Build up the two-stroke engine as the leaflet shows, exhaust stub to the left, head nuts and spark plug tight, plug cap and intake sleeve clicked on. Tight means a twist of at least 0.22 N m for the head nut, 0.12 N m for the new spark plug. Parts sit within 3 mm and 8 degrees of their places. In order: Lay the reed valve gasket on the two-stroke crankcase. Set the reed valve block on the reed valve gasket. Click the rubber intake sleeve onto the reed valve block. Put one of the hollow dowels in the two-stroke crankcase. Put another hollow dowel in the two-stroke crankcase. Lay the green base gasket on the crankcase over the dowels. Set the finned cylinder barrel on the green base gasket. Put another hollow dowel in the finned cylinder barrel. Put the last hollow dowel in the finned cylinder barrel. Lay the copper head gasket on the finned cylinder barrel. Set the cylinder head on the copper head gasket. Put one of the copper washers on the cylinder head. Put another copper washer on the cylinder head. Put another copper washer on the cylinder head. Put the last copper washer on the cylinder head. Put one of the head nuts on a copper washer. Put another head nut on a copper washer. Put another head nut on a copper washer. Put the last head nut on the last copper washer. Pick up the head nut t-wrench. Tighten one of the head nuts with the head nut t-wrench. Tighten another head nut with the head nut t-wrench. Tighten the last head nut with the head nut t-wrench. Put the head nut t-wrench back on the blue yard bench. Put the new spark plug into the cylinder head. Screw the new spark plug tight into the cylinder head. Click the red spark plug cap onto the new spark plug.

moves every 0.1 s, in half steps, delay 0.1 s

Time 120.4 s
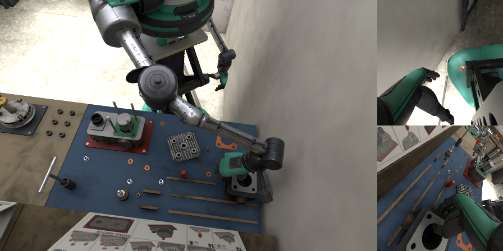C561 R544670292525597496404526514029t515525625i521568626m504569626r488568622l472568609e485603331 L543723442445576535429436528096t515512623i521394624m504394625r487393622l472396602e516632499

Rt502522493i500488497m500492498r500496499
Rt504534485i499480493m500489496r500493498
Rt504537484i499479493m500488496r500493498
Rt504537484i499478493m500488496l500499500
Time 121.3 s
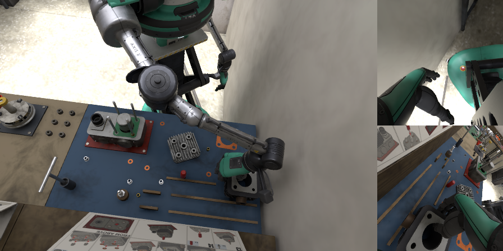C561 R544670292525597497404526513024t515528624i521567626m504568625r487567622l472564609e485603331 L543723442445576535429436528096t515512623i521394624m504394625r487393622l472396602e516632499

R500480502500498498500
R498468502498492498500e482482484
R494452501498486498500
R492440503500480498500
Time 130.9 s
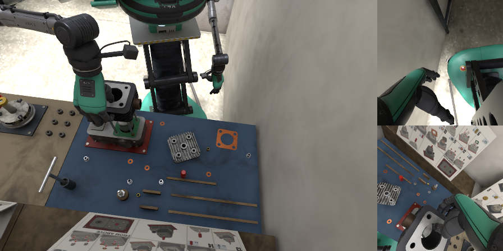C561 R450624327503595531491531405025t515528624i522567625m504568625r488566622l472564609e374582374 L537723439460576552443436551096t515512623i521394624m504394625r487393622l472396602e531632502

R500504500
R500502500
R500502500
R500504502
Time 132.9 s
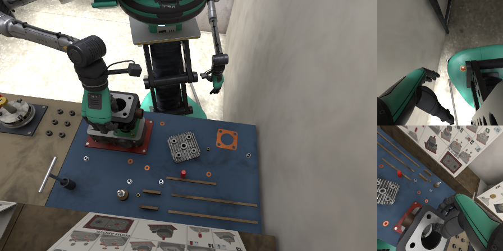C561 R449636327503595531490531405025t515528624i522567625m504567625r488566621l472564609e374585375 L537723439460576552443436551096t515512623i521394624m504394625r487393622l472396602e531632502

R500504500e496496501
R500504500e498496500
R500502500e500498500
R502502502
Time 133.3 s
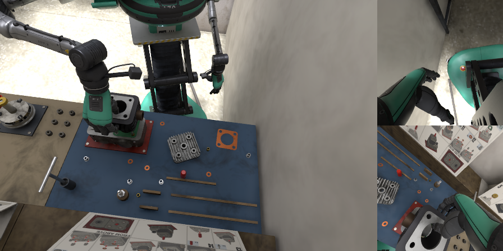C561 R449639327503595531490531405025t515528624i522567625m504567625r488566621l472564609e374585375 L537723439460576552443436551096t515512623i521394624m504394625r487393622l472396602e531632502

R502502502
R500504502
R500504500
R500504500
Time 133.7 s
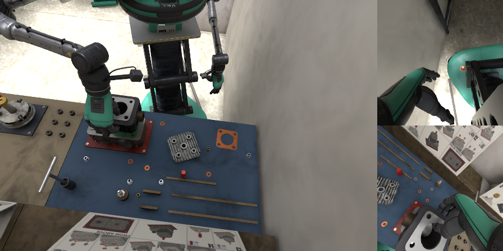C561 R449641327502595531490531405025t515528624i522567625m504567625r488566621l472564609e374586375 L537723439460576552443436551096t515512623i521394624m504394625r487393622l472396602e531632502

R502504502
R502502502
R500504502
R500504500
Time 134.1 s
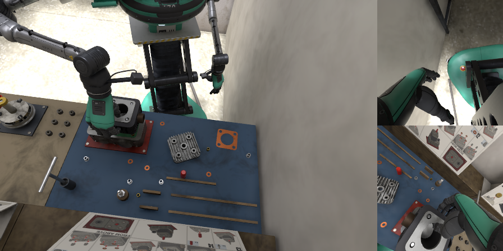C561 R449644327502595531490531405025t515528624i522567625m504567625r488566621l472564609e374587375 L537723439460576552443436551096t515512623i521394624m504394625r487393622l472396602e531632502

R500504500
R502502502
R502504502
R500504502
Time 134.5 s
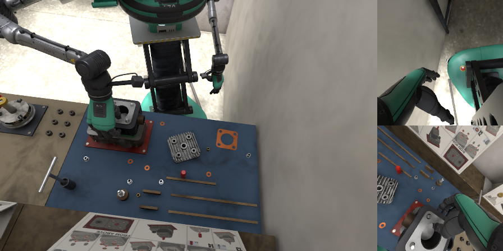C561 R449646327502595531490531405025t515528624i522567625m504567625r488566621l472564609e374587375 L537723439460576552443436551096t515512623i521394624m504394625r487393622l472396602e531632502

R500504502
R500502500
R502502500
R500504502
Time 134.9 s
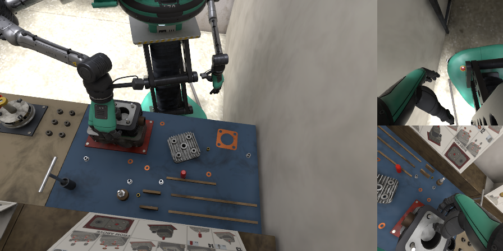C561 R449649327502595531490531405025t515528624i522567625m504567625r488566621l472564609e374588375 L537723439460576552443436551096t515512623i521394624m504394625r487393622l472396602e531632502

R500504502
R500504502
R502504500i498478492r501495499
R500504502
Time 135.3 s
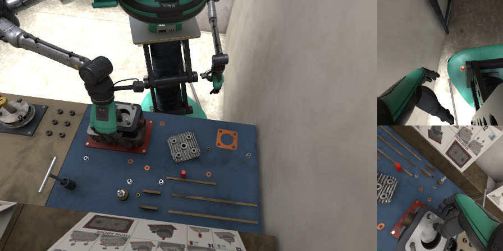C561 R449651327502595531490531405025t515528624i521567625m504567625r488566621l472564609e374589375 L537723439460576552443436551096t515512623i521394624m504394625r487393622l472396602e531632502

R500502502
R500500502
R500498502504500499500
hold
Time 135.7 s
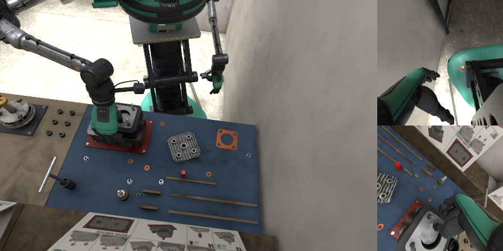C561 R449653327503595531490531405025t515528624i519567625m504567625r488566622l472564609e374589375 L537723439460576552443436551096t515512623i521394624m504394625r487393622l472396602e531632502

hold
R500492500
hold
hold
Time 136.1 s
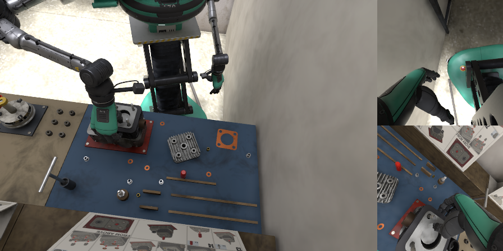C561 R449652327503595531491531406025t515528624i519567625m504567625r488566622l472564609e374589375 L537723439460576552443436551096t515512623i521394624m504394625r487393622l472396602e531632502

hold
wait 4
R500498502500500500500t501529489i501484495m501491497r500496499
Rt500510498i500494499m500497499r500499500
Rt500499500i500501500m500501500r500501500l500501500
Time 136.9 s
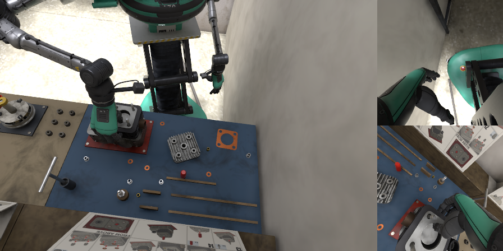C561 R449652327503595530490530405026t515527625i520567625m504567625r488566622l472564609e374589375 L537723439460576552443436551096t515512623i521394624m504394625r487393622l472396602e531632502

Rt500499500i499501500m500501500r500502500l500502500
Rt500499500i499502500m500502500r500502500l500503500
Rt500499500i499502500m500502500r500503500l500503500
Rt500494499i500505500m500506500r500505500l500507500
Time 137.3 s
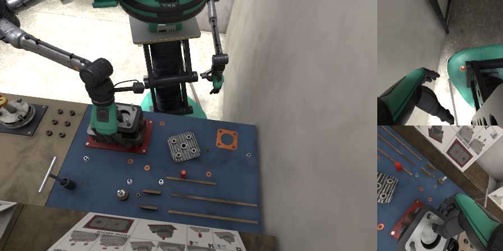C561 R449652327503595531491531405031t515525625i519570626m504570625r488569622l472567609e374589375 L537723439460576552443436551096t515512623i521394624m504394625r487393622l472396602e531632502

Rt500492500i501509500m500508500r500507500l500511500
Rt500494500i502506500m500505500
Rt500498500i502501500m500501500r499503500
hold
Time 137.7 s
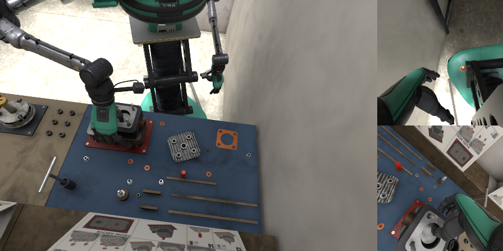C561 R449652327503595531491531406044t515518624i521577626m504576626r488575622l472577609e374589375 L537723439460576552443436551096t515512623i521394624m504394625r487393622l472396602e531632502

hold
Ri500499500l501500500
hold
R500500498
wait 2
R500500500
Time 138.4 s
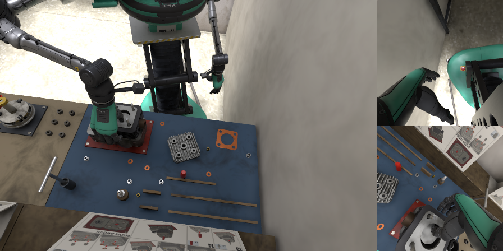C561 R449652327503595531491531406043t515518624i521576626m504576626r487576622l473578609e374589375 L537723439460576552443436551096t515512623i521394624m504394625r487393622l472396602e531632502

hold
R500498500
R500488500
R500476500
R500464502
R502460502
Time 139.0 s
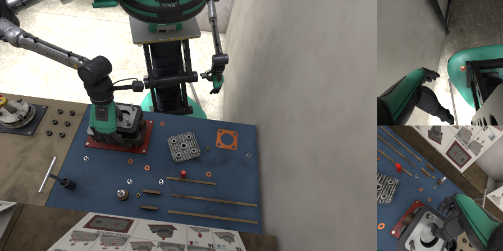C561 R449648327503595531490531405043t515518624i521576626m504576626r487576622l473578609e374588375 L537723439460576552443436551096t515512623i521394624m504394625r487393622l472396602e531632502

R502474500
R500490500
R500498500
hold
hold
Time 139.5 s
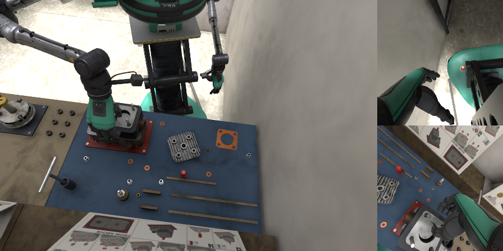C561 R449645327503595531490531406043t515518624i521576626m504576626r487576622l473578609e374587375 L537723439460576552443436551096t515512623i521394624m504394625r487393622l472396602e531632502

Rt500497501i499504501m500495498r500499499
Rt500488502i498514502m501480487r501486494l501495499
Rt500478501i496523500m501473471r502470477l503477491
Rt500475498i495524497m502475456r502468458l506462471
Rt500482496m501487468r500481455l505470457
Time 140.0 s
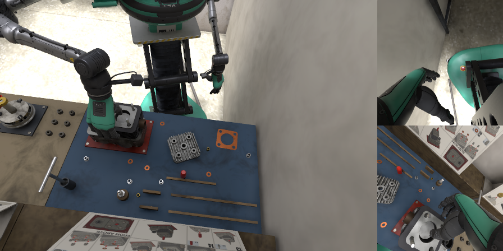C561 R449645327503595531491531406057t515501626i518595627m505551603r490552606l475561604e374587375 L537723439460576552443436551096t515512623i521394624m504394625r487393622l472396602e531632502

Rm501496484r501494470l502487462
Rt500496499m501499494r500500488l501498482
Rm500500495r500501496
Rm500501496r500500498l501500498
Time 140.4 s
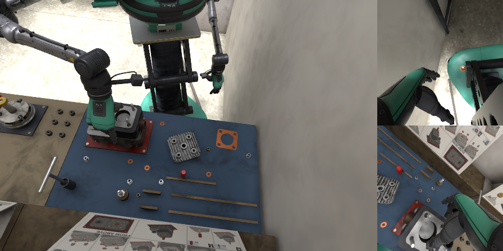C561 R449645327503595531491531406071t515488623i515605624m506543577r489540568l479538562e374587375 L537723439460576552443436551096t515512623i521394624m504394625r487393622l472396602e531632502

hold
R500496500t500508502i500498501l500501498
R500484500498498500500t500512501i500492501
R504470500498494498500t500512501i500489501
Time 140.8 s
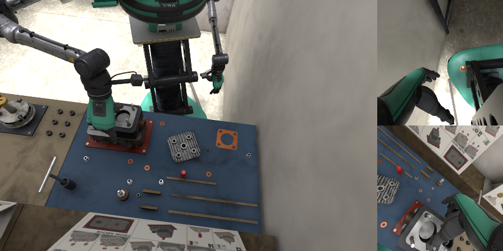C561 R449644327503595531491531405067t515492624i515604624m506544574r490540566l479539560e374587375 L537723439460576552443436551096t515512623i521394624m504394625r487393622l472396602e531632502

R514472498499490496500t500511500i500488501
R529482496497486492500t500512500i500487500
R551502494497480490500t500512500i500488500
R569520493498476486500t500512500i500489500
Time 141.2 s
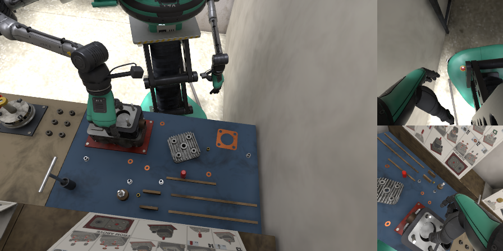C561 R454639326505595529500529404043t515507625i515587626m506544574r490540566l479539560e375587373 L537723439460576552443436551096t515512623i521394624m504394625r487393622l472396602e531632502

R588536491496472481500t500511500i500488500e532516468
R602542489495466479500t500509500i500488500
R610546488495462477500t500509500i500488500
R613548486495462477500t500509500i500494500
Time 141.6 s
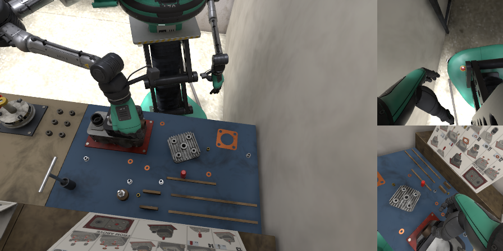C561 R474647324510595529526526407023t515520625i515572626m506544574r490540566l479539560e385592365 L537723439460576552443436551096t515512623i521394624m504394625r487393622l472396602e531632502

R615548486493462475500t500503500i500495500
R615546486493462475500t500504500e569536466
R615546486495462475500t500504499i500494499r500501500l500500499e574536469
R613546486495464475500t501514497i502486496m500500497r500501498l500500498e580540476
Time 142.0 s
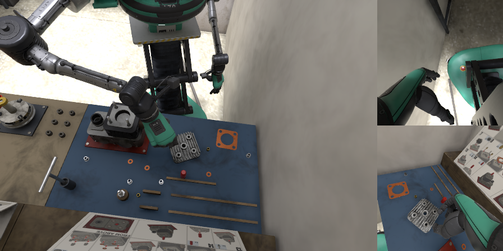C561 R498657322517594530555516418013t515526625i516566626m506544574r490540566l479539560e400600358 L537723439460576552443436551096t515512623i521394624m504394625r487393622l472396602e531632502

R606546487495466477500t500501500i499500500m500499500r500501500l501500500e581542482
R594540488493470479500i499505501m500500501r500500501l501500500
R572542491494476483500
R547540494498482488500
